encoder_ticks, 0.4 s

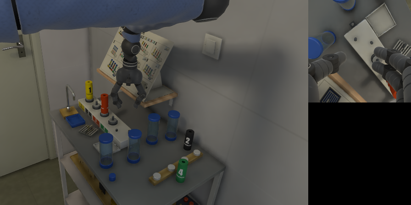R joints 93 41 -114 97 -67 0 35, 780 -270 211, 0 2 -100, -35 94 2, 50, tips 0 -37 176, 15 36 178, -15 35 178. Torso joints 921. Base. Camera -124 -708 814, 81 28 -51, 37 -92 8
3108,2511,749,3149,1289,2047,2446,50,0,-37,176,15,36,178,-15,35,178,921,0,0,2048

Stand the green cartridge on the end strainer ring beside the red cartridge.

3128,2611,705,3188,1309,2038,2381,50,0,-37,176,15,36,178,-15,35,178,921,0,0,2048
